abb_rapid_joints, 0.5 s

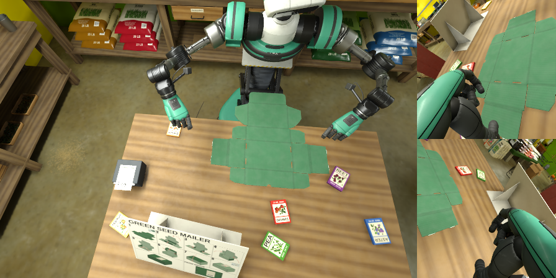R joints 69 57 -19 86 82 -92 -22, 572 -370 1025, 3 2 -100, 80 60 4, 34, tips 16 12 113, 16 78 109, 6 43 74, -10 40 66, -21 39 60. L joints 54 64 -26 108 89 -75 -17, 522 251 940, 3 -4 -100, -65 75 -5, 34, tips 16 -12 114, 16 -78 110, 6 -43 74, -10 -40 66, -21 -39 60. Torso joints 180. Base. Camera 969 -195 1778, -40 -8 -91, -12 99 -4
T_ROB_R: MoveAbsJ [68.8,57.1,-19.1,85.6,81.6,-92.4,-22.0], vmax, fine, tool0;
T_ROB_R: g_MoveTo 33.5;
T_ROB_R: Set_thumb [15.7,12.2,113.3];
T_ROB_R: Set_index [16.1,78.0,108.9];
T_ROB_R: Set_middle [6.0,43.4,73.9];
T_ROB_R: Set_ring [-9.7,40.3,66.5];
T_ROB_R: Set_little [-21.1,38.8,59.8];
T_ROB_L: MoveAbsJ [53.9,63.8,-25.9,108.4,89.0,-75.4,-17.5], vmax, fine, tool0;
T_ROB_L: g_MoveTo 33.9;
T_ROB_L: Set_thumb [16.0,-11.9,113.6];
T_ROB_L: Set_index [16.2,-78.4,109.6];
T_ROB_L: Set_middle [6.0,-43.3,74.0];
T_ROB_L: Set_ring [-9.7,-40.2,66.4];
T_ROB_L: Set_little [-21.0,-38.8,59.8];
Set_torso [179.9];
Set_base [0.0,0.0,0.0];

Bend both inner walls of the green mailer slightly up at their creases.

T_ROB_R: MoveAbsJ [53.9,51.4,-18.1,89.8,79.7,-79.9,-28.1], vmax, fine, tool0;
T_ROB_R: g_MoveTo 27.4;
T_ROB_R: Set_thumb [15.7,18.4,106.6];
T_ROB_R: Set_index [16.1,73.7,107.1];
T_ROB_R: Set_middle [6.0,43.4,73.8];
T_ROB_R: Set_ring [-9.8,40.4,66.3];
T_ROB_R: Set_little [-21.1,39.8,59.8];
T_ROB_L: MoveAbsJ [49.0,60.5,-26.8,97.4,87.8,-67.9,-28.9], vmax, fine, tool0;
T_ROB_L: g_MoveTo 26.3;
T_ROB_L: Set_thumb [15.9,-19.4,106.4];
T_ROB_L: Set_index [16.1,-73.6,106.2];
T_ROB_L: Set_middle [6.0,-43.3,73.9];
T_ROB_L: Set_ring [-9.8,-40.3,66.3];
T_ROB_L: Set_little [-21.1,-39.8,59.8];
Set_base [0.0,0.1,0.0];
